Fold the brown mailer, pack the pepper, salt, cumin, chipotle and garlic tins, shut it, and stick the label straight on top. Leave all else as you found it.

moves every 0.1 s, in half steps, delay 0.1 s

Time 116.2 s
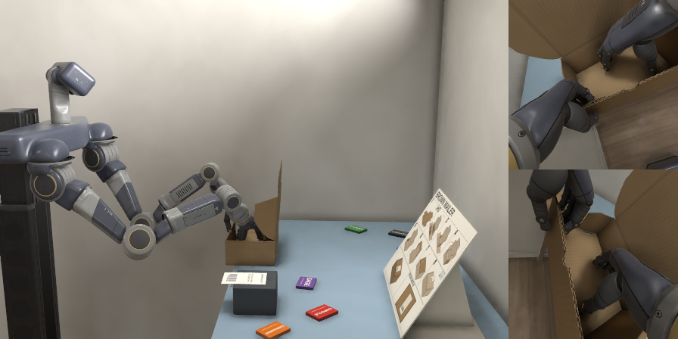C512 R497655679502600500572498570094t514492624i520598626m503604624r487599621l472600605e415627624 L482650708487598484401486499005t511463622i521443623m504443622r488440622l472438609e402644717

Rt501510502i501498500m501496501 L510508512504480499500t501498499i500499500m500499500r500498500l500498500
Rt500509502 L513504526502490500500t501497499
Rt500508502i501499501m501497502 L515502538t501507500i500488502m500489501r501490500l501491500
Rt500506502 L513500542500498500500t502507501i500487502m500491502r500493500l500493500
L513500542t502512501i500484501m500489502r500490500l500490500
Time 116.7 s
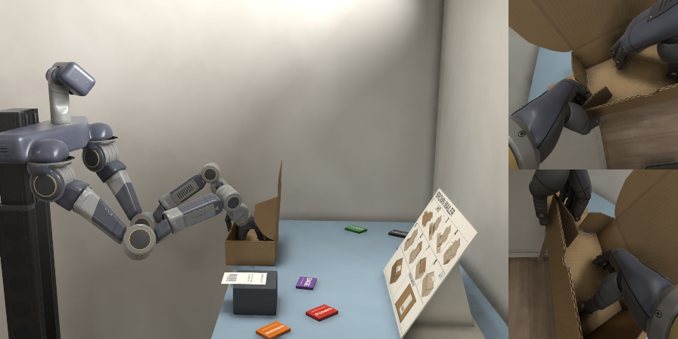C512 R497655679502600500572498570094t515492624i520598626m503604624r487599621l472600605e415627624 L484651714488598484402486489023t513471623i521432624m504434623r488431622l473430610e403643719

Rt500508501i501499500m501497501 L511498543502502498500t502508501i500494501m500495502r500496500l500497500
Rt500513502i501497500m501496501 L505496542507508491500t501510501i500493501m500491501r500492500l500492499
Rt501519502i500494501m501494501 L499492541511516482500t501502501i500501501m500496501r500498500l500498499
Rt501518502 L495488541514520477500t501507500i500496500m500492500r500494500l500493500
Rt500515502i500495501m501495501 L495488541514520477500t501500500i500501500m500498500r500499500l500498500
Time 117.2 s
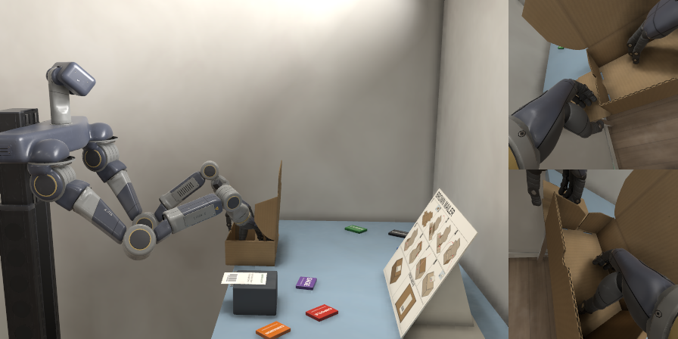C512 R497655679502600500572498570094t515492624i520598626m503604624r487599621l472600605e415627624 L485648726498600492400498499043t515482624i521424626m504424625r488423622l472422609e401646724

Rt500513503i501496501 L484490545512518478500t500507500i500494500m500494500r500494500l501495500
Rt500511502i501497500m501496501 L466492549508514474500t500501500i500499500m500499500r500499500l500498500
Rt500510502i501498500 L444494550503508471500t500507500i500494500m500494500r500494500l500494500
Rt500511502 L424494554500502467500l500497500
Rt500510502 L416494555498500468500t500504500l500497500
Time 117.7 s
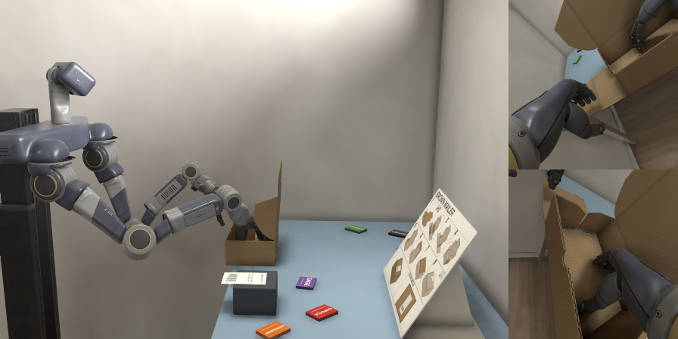C512 R497655679502600501572498570094t515491624i520598625m503604624r487599621l472600605e415627624 L474646740525597498404525509058t515489624i521417626m504417625r488416622l472414609e383655731

Rt500508502i501499501 L414494555497500468500
Rt500507502m501497502 L438496539496500476500
Rt500506501i501500500 L474498517498500490500
Rt501509501i501498500
Rt501513502i501496501m501495501 L506504499
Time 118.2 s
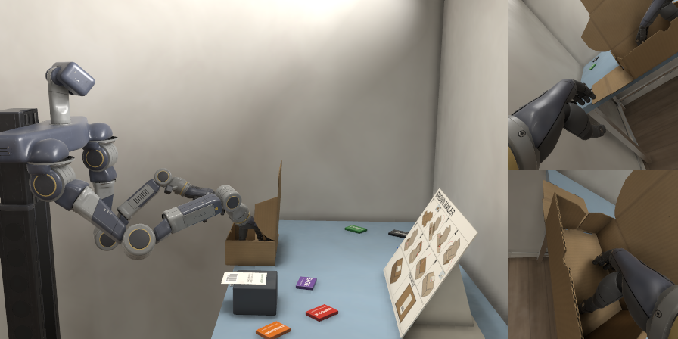C512 R497655679502600500572498570094t514491624i520598625m503604624r487599621l472600605e415627624 L461644748541591496409541509060t515490624i521416626m504416625r488415622l472413609e363659735

Rt501515502i501495501
Rt501512503i501497501
Rt501510502i501498500m501496501 Li500499500
Lt500507500i500491498m500496499r500499500
Lt500522498i500476494m500483497r500490499l500496499
Lt500535490i500465488m500468491r500475495l499484494
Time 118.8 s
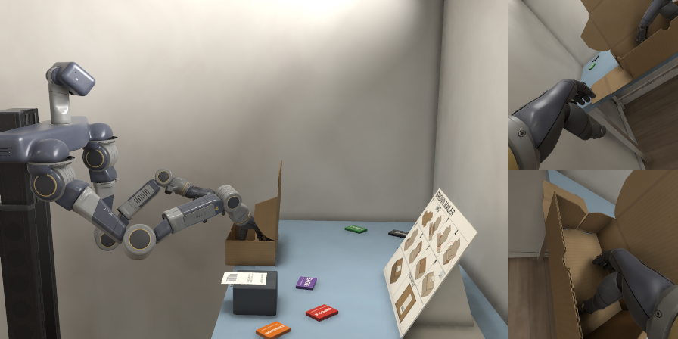C512 R497655679502600500572498570095t514491624i520598625m503604624r487599621l472600605e415627624 L461644748541591496409541509077t515499624i521405624m504409624r488412622l472412609e363659734

Lt499533487i500468486m500462486r500464488l498473485
Lt500524485i500479488m500475489r500467485l498473481
Lt500512490i500489493m500486492l498479481
Lt501505494i500495496m500495495r500491493
hold
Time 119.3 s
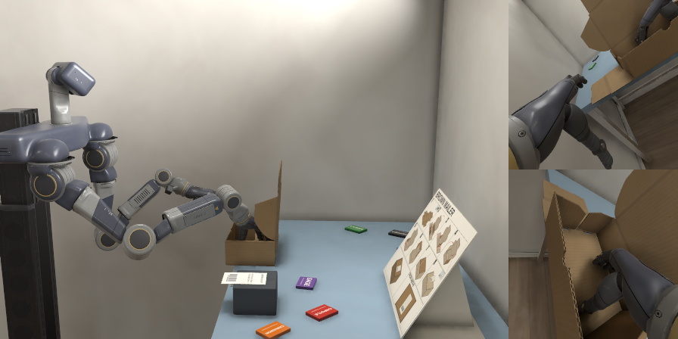C512 R497655679502600500572498570095t514491624i520598625m503604624r487599621l472600605e415627624 L461644748541591496409541509096t515536607i521370608m503371609r488371606l470377586e363659734

Rt501509502 L504512499i500500499
Rt501508502i501499501m501497502 L505552503499500494500
Rt501507502 L503590506498502490500
Rt500506501i501500500m501498501 L501608508498502490500
Rt500508501i501499500m501497501 L503608508500502490500
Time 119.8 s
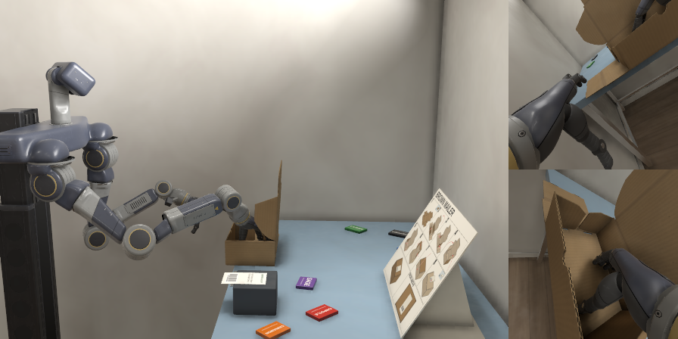C512 R497655679502600500572498570094t515492624i520598626m503604624r487599621l472600605e415627624 L462660749546589495412546509096t515536606i521370607m503370608r488369604l469375584e348658737

Rt501513502i500496501m501496501 L507600503500500488500
Rt501513503 L513584502500500486500
Rt501510502i501498500 L528552499
Rt501508502i501498500 L544522498
Rt501511502i501497501 L554502495
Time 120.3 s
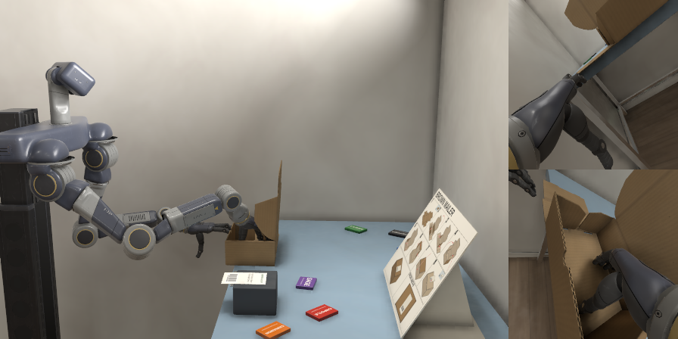C512 R497655679502600500572498570094t514492624i520598625m503604624r487599621l472600605e415627624 L467677750553585494416553510096t515536606i521370607m503370608r488369604l469375584e345657738

Rt501511502 L548492496
Rt501510502i501498501 L530470499
L514448502m501499501
Rt501512502i501497500 L514438502500502500500
Rt501513502i501496500m501495501 L520436501500508500500t500499500m500499500r500501502l501501501
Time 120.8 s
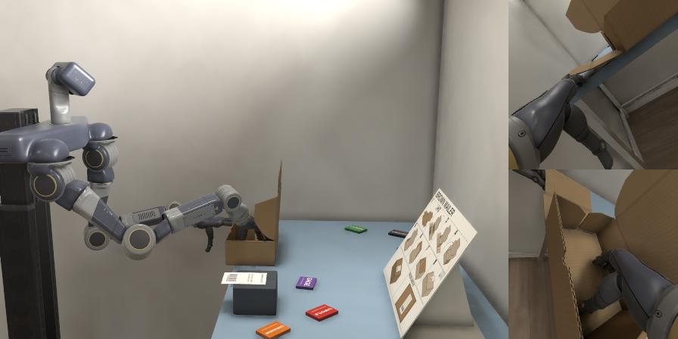C512 R497655679502600500572498570094t514492624i520598626m503604624r487599621l472600605e415627624 L475668749553585494416553510096t515536606i521371607m504370609r488369604l469375584e355658736

L524436496500514500500t500496503i500502502m500501500
Rt501512502 L525436492500516500500t500493506i500504503m500503501r500504504l501502503
Rt501510502i501498501m501496502 L522436488500518500500t500486510i500508505m500505502
Rt501509502m501497502 L520436484500520502500t500485509i500508504m500505502r500505504l501502503
Rt501507502i501499501 L516438477500518502500t501478510i500511505m500507503
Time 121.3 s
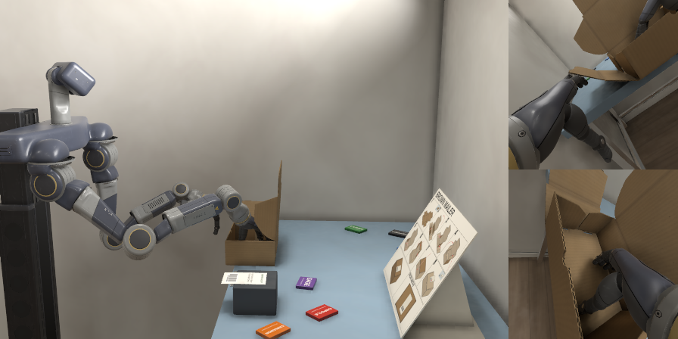C512 R497655679502600500572498570094t514491624i520598626m503604624r487599621l472600605e415627624 L480650747551585486419553523096t515523616i520379612m504375611r488374609l470378588e373658734

L515442467500516500500t500483507i500508504m500506503r500504503l501503503e557486490
Rt501509502 L511446459500514500500t500485506i500507504m500505503l500502502
Rt501513502i501497500m501496501 L510452454500514500500t500491503m500503502r500503502l500501501
Rt501517502i500495500m501495501 L510460454500512500500t500490502i500505503m500504503r500504503l500502502
Rt501518503i500494501 L510466452500510500500t500492501i500505503m500505504r500505504l500503503
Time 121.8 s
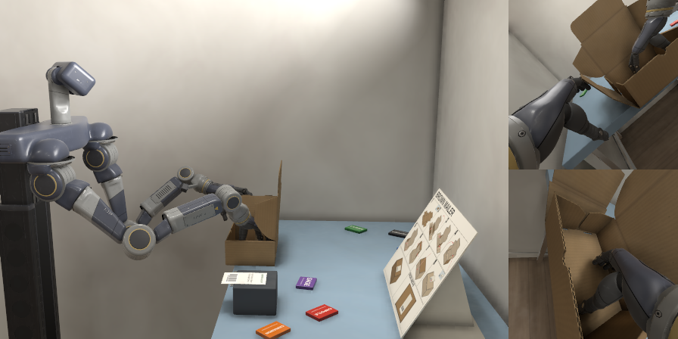C512 R497655679502600500572498570094t515491624i520598625m503604624r487599621l472600605e415627624 L482635736549585479422553534096t516500625i520390618m504383615r488379613l472384593e386654731

Rt501516502i500495501 L508474454500510500500t501490500i500507503m500506504r500504503
Rt501513502i501496501m501496501 L509484458500514502500i501506503m500506504r500505503l500504503
Rt501511502i501497500 L512490461500518502500t500492500i501507503m500507504
Rt501510502 L514496465500520502500t499493501i501509505m500510506r500505503l500505503
Rt501509502i501498501m501497502 L517500467503524504500t499527496i501490499m500499503l500503502
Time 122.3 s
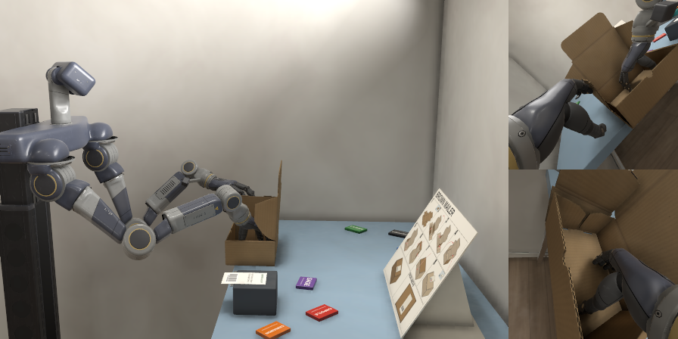C512 R497655679502600500571498570095t515491623i520598625m503604624r487599621l472600605e415627624 L484630725545585473427553544074t516487625i520402624m504393622r488387618l472390598e392652730

Rt501508502i501499501 L519502468503528506500t499525497i501489498m500499502r500505503l500504503
Rt501507502 L519508470503530506500t500521497i501488497l500503503
Rm501497501 L520514474505532505500t500505499i501499500m500503501r500504502l500504503
Rt501510502i501498500 L519514479505528503500t500498501m500501501r500504501
Rt501513502i500497500m501496501 L516510485502520500500t500486503i501509503m500504501r500505501l500504502
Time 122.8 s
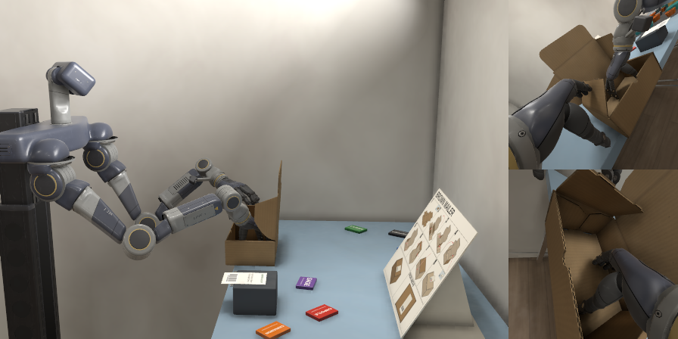C512 R497655679503600501572498570094t515491624i520597626m503604624r487599621l472600605e415627624 L488632717533588465440548564096t515511623i520393623m504394625r488393621l472396602e403646732

Rt501514502 L510508490500514498500t500474504i500514504m500507501
L509506492498508498500t501471504i500517505m500511501r500505500l500503502
Rt501511502i501497501 L507508495498504498500t501478501i500516503m500511500
Rt501509502i501498501m501497502 L508506497500504498500t500515497i501500499m500502500r499504500l500499499
Rt500508502i501499501 L508506497500506498500t499519498i501494499r499503500l500503501
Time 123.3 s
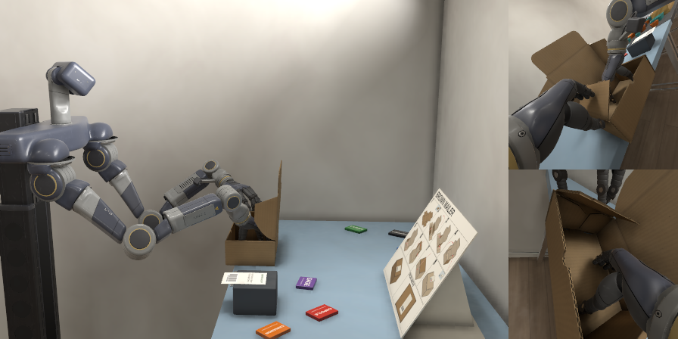C512 R497655679502600500571498570095t515491624i520598626m503604624r487599621l472600605e415627624 L490633715532586461447550568062t516484627i520409627m504406626r488400621l472399604e405645732

Rt500507501m501497501 L509506494499506496500t500502499i501501500m500501500r500505500l500505502
Rt500508502 L509504494497504496500t501475499i500514501m500508500
Rt501511502i501497500m501496501 L509504494498504498500t501472498i500516501m500509500r500504500l500501501
Rt501512502 L509506494500506498500t501477495i500515499m500508499r500503500
L509506492499506496500t502486496i500509499r500504500l500501500
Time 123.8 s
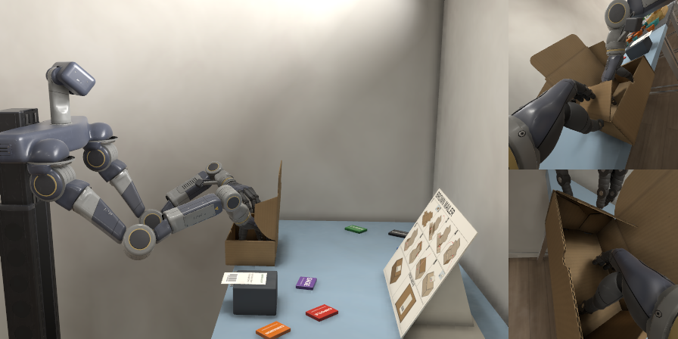C512 R497655679502600500572498570095t514491624i520598626m503604624r487599621l472600605e415627624 L492633715533584458452553570045t514475625i520417627m504413625r487406621l472406608e406644732

L507506491499506496500t502498499i500502499m500501500
Rt501510502i501498500m501497501 L506508489502504500500t502514501i501494499m500497500r500502500
Rt501508502i501499500 L504514485513498506500t501522501i501491499m500496501l500502501
Rt501507502i501500501 L499522482526490512500t501523500i501490499m500497500r500501500l500502501
Rt501506502m501498502 L497522484532488511500t501515499i501493499l500501501
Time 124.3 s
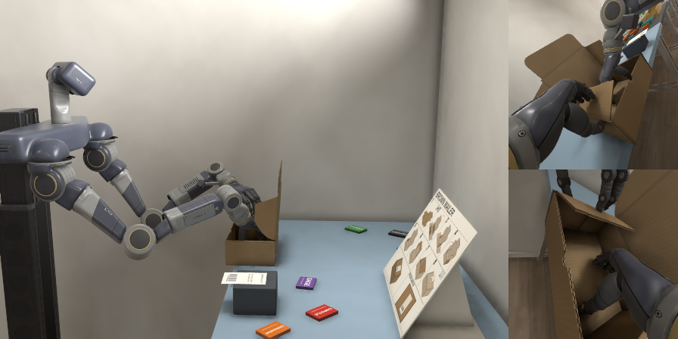C512 R497655679502600500572498570095t514491624i520598625m503604624r487599621l472600605e415627624 L492636713531589466451546574065t515492625i520412626m504411626r488409621l473409609e406644732

Rm501498501 L496520489534488510500t500504499r500501500l500499500
Rt500508501i501499500m501497501 L499518492532490511500
Rt500512502i500497500m501496501 L503518493528496509500t500498500i500501500r500503500l500502500
Rt501518503i500494501m501494502 L505516495519508505500t500491500i500506500m500503500
L508514497513522502500t501482500i500511501m500505500r500505500l500504500
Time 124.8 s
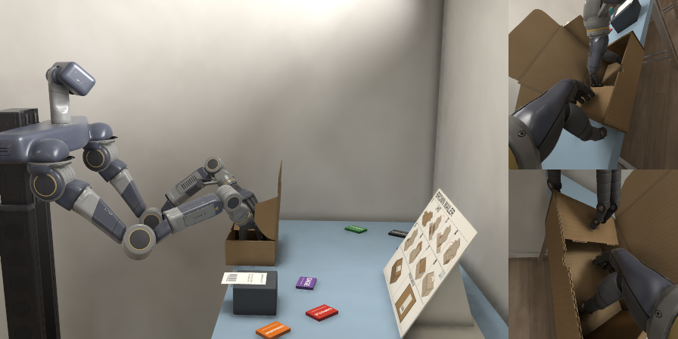C512 R497655679502600500572498570094t515492624i520598626m503604624r487599621l472600605e415627624 L491640712526596492445522581068t515494624i521411625m504411625r488412621l473411609e408643731

Rt501515503i500495501m501495502 L512512500509526503500t502471497i500516500m500510500
L512510500508528501500t502474495i499515499m500511499r500506500l500505500
Rt501517502i500494501m501494501 L511510496508528501500t502477495i499512498
Rt501518502 L513512494506528501500t502480495i500511498m500511499r500505500l500505500
L513510494506528501500t502488498i500506499m500508500r500509500l500509500
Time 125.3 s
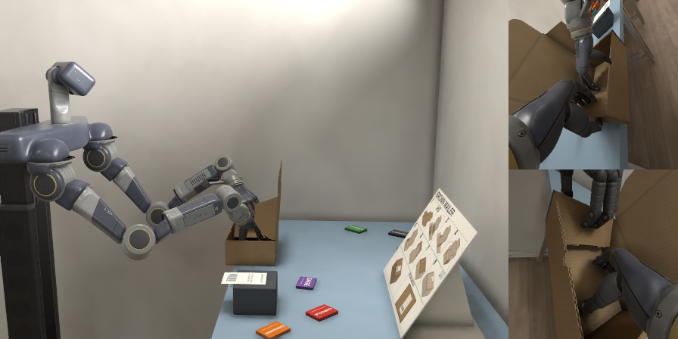C512 R497655679503600500572498570094t514492624i520597626m502604624r487599621l472600605e415627624 L493642712523597493468515594037t514477623i521427624m504422624r488420621l473418609e414637734

Rt501517503 L513512494508530499500t502492499i500502500m500504500
Rt501516503i501495501 L511512494508534499500t501496500i500498501m500500501
Rt501514503i501496501m502495502 L511514496508536499500t500499500r500501500l500501500
Rt501513502m502495501 L512514498510536496500t500499500i500501500m500499500r500498500l500498500
Rt501514502 L512512498508532497500m500502499
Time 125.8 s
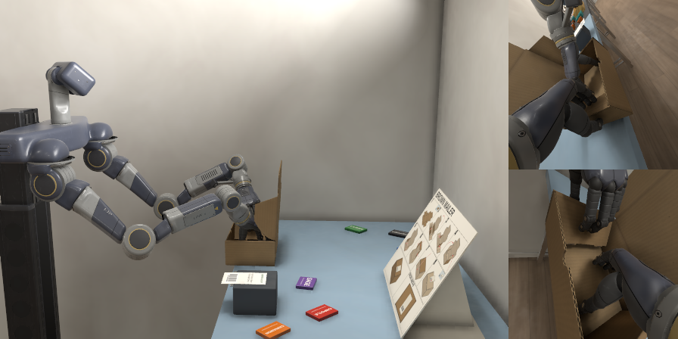C512 R497655679502600500572498570094t514492624i520598626m503604624r487599621l472600605e415627624 L495644712523597493499507600037t515477624i521427625m504424625r488427621l473425609e421630737

Rt501516503i500495501 L508508499504520499500l500498500
hold
Rt501515503
Rt501516502
Rt501518502i500493501m501494501 L506506499499498496500t499501501i500498501m500498501r500503500l500503500
Rt501519502 L510512500499500484500t499503501i500499501m500501501r500501500l500501500
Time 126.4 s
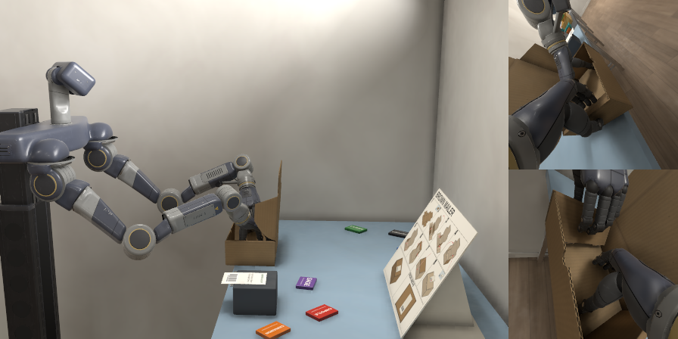C512 R497655679502600500572498570094t515492624i520598626m503604624r487599621l472600605e415627624 L496644712523597493508505600036t516477624i521428625m504426624r488425621l473423609e422628737

Rt501518503 L514518500498502474500m500501501
Rt501516503i500494501 L516520501497500470500
Rt501514503i501495501m501495502 L516522501497500468500i501502500
Rt501513502i501496501 L518522501498500468500i501503500
L520522501498500468500e468534489
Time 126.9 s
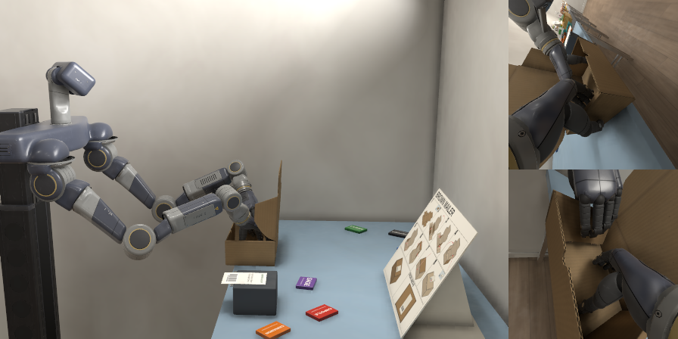C512 R497655679502600501571498570094t515492624i520598626m503604624r487599621l472600605e415627624 L500648711546588490510506599040t515480625i521425626m504427625r488426621l473424609e415637737

Rt501514502i500495501 L520522499497498468500i500504500
L518520499497498472500t500494500i499502500m500505500r500505500l500506500
L512512500501498484500i499501500
L506504499503500493500t500494500m500505500r500505500l500505500
Rt501513502i500496500m501496501 L504500501504500499500t500498499i500503499m500501499r500504500l500503500
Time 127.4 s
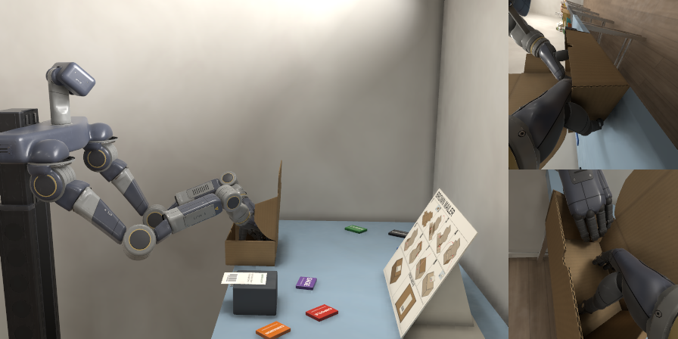C512 R497655679502600500571498570094t515492624i520598626m503604624r487599621l472600605e415628624 L504652711565575490511504599034t515476625i521426626m504430626r488431621l472430609e409642735

L505500503504500499500t501484496i500511498m500504499
Rt501512502 L505498505504500499500t503471490i500518496m501508497
Rt501511502i501498501 L503498506504500499500t503465485i499520494m501510496
Rt500509502i501499501m501498502 L501498504t503469486
Rt500508502 L500496502t502469486i499519494m500509497r500503500l500503500
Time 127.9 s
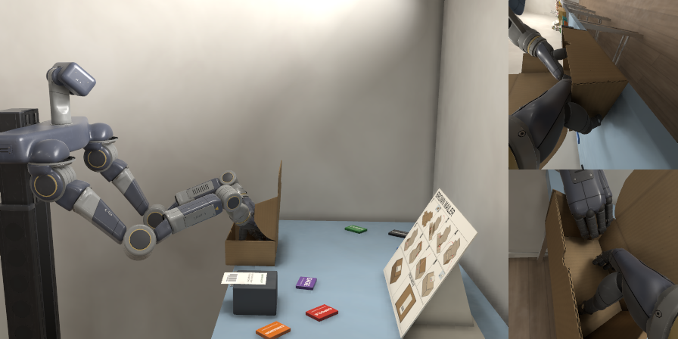C512 R497655679502600501571498570094t515491623i520597626m503603624r487599621l472600605e415628624 L505651713566575493511501599020t516468623i521432625m504434624r488434621l472432609e409642736

Rt500507502i501500500m501498501 L501494504t502470487m500510498
L499494504i500518495m500510498r500503500l500503500
Rt500510502i500499500m501498501 L499494504500500500500t502470486i500517495m500510497r500503500l500503500
Rt500512502i500498500m501497501 L501492506t502470486i499517495m500510497r500504500l500504500
L501492506
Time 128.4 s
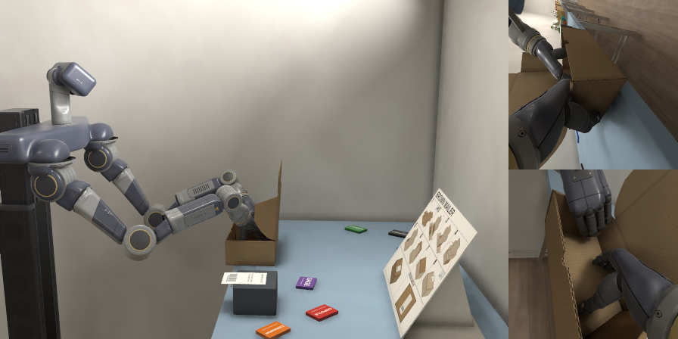C512 R497655679502600501571498570094t515491624i521597626m503603624r487599621l472600605e415628624 L505651714565576494510500599011t517463623i521438624m504438624r488438621l472436609e410641736

Lt501470486i499517494m501511496r500503500l500503500
Rt500510502i500498501 L500492502r500505498l500503500
Rt500509502i500499501m501498502 L500490502t501471486m500510496r500506498
Rt500507501m501498501 Lt501470485i500514495m500510496l500502500
Rt500508502
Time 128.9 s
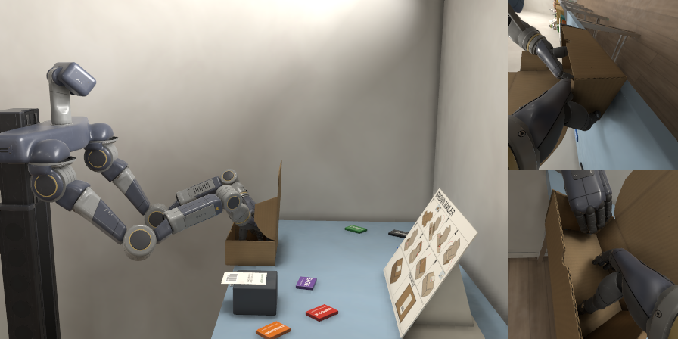C512 R497655679502600501571498570094t515491624i521597626m503603624r487599621l472600605e415628624 L505651714565576494510499599004t517461623i521442624m504442624r487442621l472441609e410641737

Rt500511502i500498500m501497501 Lr501505498l501502500
Lt500470484m500510495
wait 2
Rt500510502i500499500 Lt499473486i499512495m501509496l500502499
Rt500509502m501498501 L500494502t497480491i499508497m501507497r500504499
Rt500508502 L500504502t496484494i499505498m500505498r500503499
L500514502t495488495i500504499l501501500
Rt500506501i500500501 L500524502t495490496i500502499l501500500
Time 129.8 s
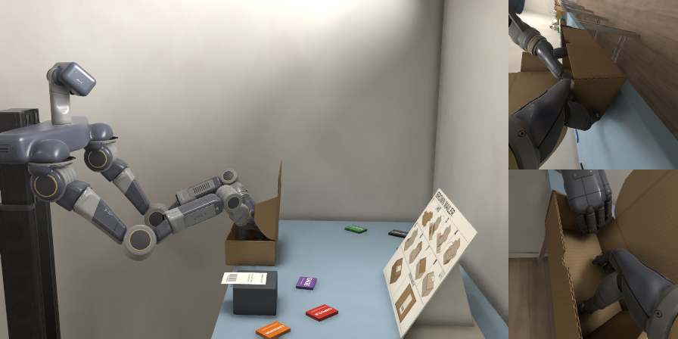C512 R497655679502600501571498570094t515491624i521598625m503603624r487599621l472600605e415627624 L505651714565576494510500599005t516462623i521442624m504442624r487442622l472442609e410641737

Rt500507501 L500534502t496492497i500501500m501504499
Rt501508501i500498500 L500542502t497493498
Rt501511502i501496500m501495501 L502550502t502492497i500502499m500502499r500501500
L503550504i500502499m500501499
Rt501509502i501497501m501495502 Lt503492498
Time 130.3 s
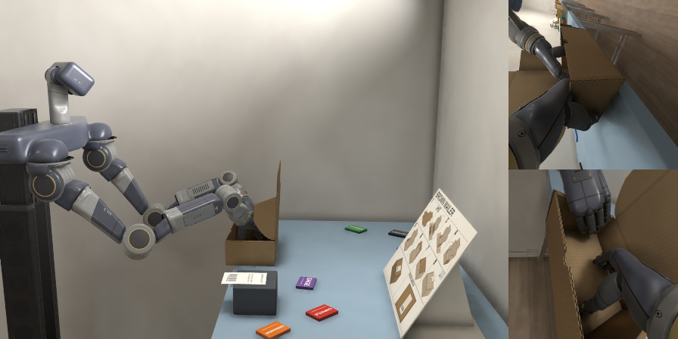C512 R497655679502600500572499570094t514493624i520599625m503605624r487599621l472600605e415627624 L505652714564576494509500600006t513463623i521442624m504442624r487442621l473442609e410641737

Rt501507502m501496502 Li500501500m500501500
Rt501506502i500498501 Lt503493498
Rt501507501
Rt501511502i500496501m502494501 Li500501500
Rt502517502i500493501m502493501 L503546504t503491497i500502499m500502499
Rt502519502i500492501m502492501 L503536504t504483494i500506498m500504498r501503499
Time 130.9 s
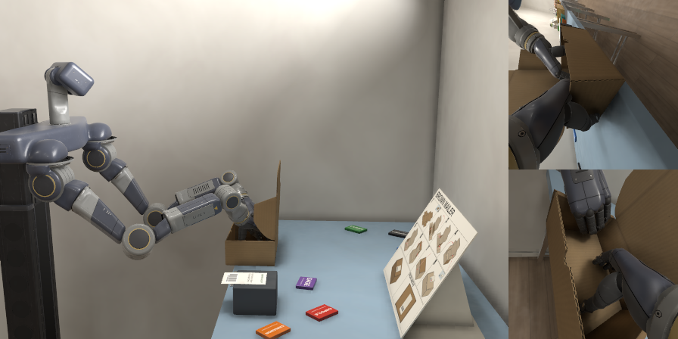C512 R496655679502600500572499570093t514493624i520598626m502605624r487599621l472600605e415627624 L505652714564577494509500600006t513463623i521442624m504442625r487442622l473442609e410641737

Rt502518502 L503524504t503484495
Rt502516502i500493501m501494501 L503512504t501495499i500502500m500501500r500501500
Rt501514503i500495501 L502500502t500502500i500499500m500499500r499499500l500499500
Rt501512502m501496501 L502494502t500503500i500498500m500498500r500498500l500498500
Rt501511502i500497500 L500484502497502496500t500499500i499500500m500501500r500500499l500501500
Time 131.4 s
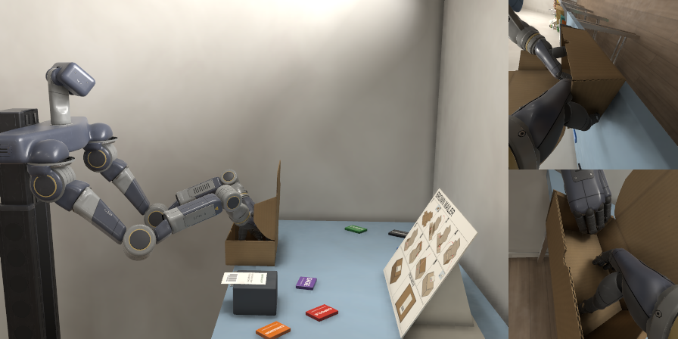C512 R497655679502600501571498570093t514492624i520597626m503603624r487599621l472600605e415628624 L505651714564576494510500599009t513465624i521441624m504441625r487441622l473441609e410641737

Rt501510502 L494456503499498508500t499500500i500499500m500499500r500499500l500499500
Ri500498500m501497501 L488430502501492520500t500504500i500496500m500496500r500496500l500496500
Rt501509502i500499501 L485422505500488526500t501508500i500491500m500492500r500494500l500490500
Rt501508502i500500501m501499502 L483430509501488528500t501505500i500495500m500495500r500494500l500493500
Rt501507501m501499501 L485454517499484527500t501507500i500494500m500494500r500493500l500492500
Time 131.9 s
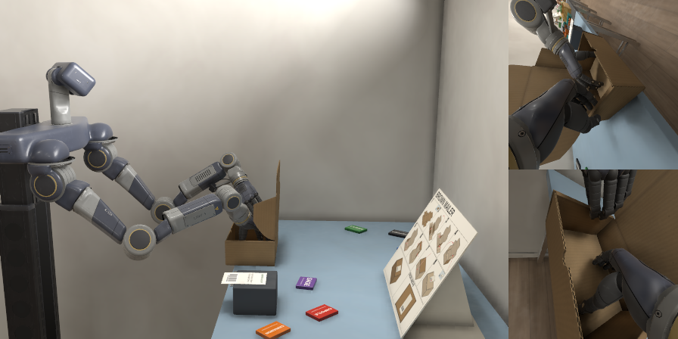C512 R497655679502600501571498570093t514492624i521597626m503603624r487599621l472600605e415628624 L500634716550586498503500600022t514470624i521434625m504434625r487435622l473433609e419633737

Rt501509502i500499500m501498501 L488476524499480527500t501506500l500495500
Rt501513502i500497500m501497501 L489486530499478527500t501507501i500495501m500495500r500495500l500494500
L489484532497476527500r500496500l500496500
Rt501512502 L489486532497476527500t501505500i500496500m500496500r500495500l500495500
Rt501511502i500498500 L489488528498480525500i500497500
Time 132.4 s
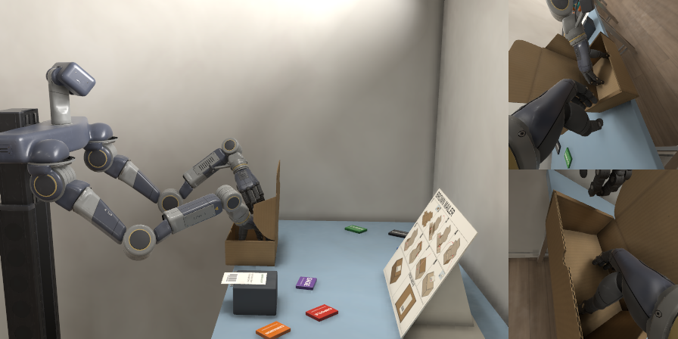C512 R497655679502600501571498570093t514492624i521597626m503603624r487599621l472600605e415628624 L496629724527596504482501598036t515479625i521428625m504428625r487427622l473425609e423626739

Rt501509502i500499500m501498501 L495492517498488514500
Rt501508502 Lt500501500
Rt501507501i500501500m501499501 L502502500
Rt501506501
hold
Rt501505501
L507500505499492504500
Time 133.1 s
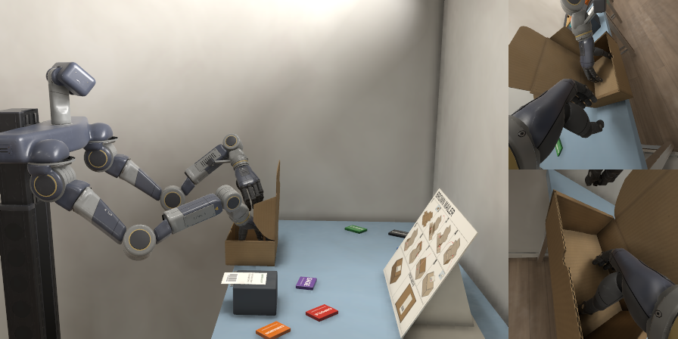C512 R497655679502600501571498570094t514491623i521597626m503602624r487599621l472600605e415628624 L494628726521598505477500597040t515481624i521426625m503426625r487425622l473423609e425625740

Ri500502500 L513496516498478511500
Rt501504501 L516494524496468515500
L517494528495466515500
L519494527495466515500
L519494527496466515500
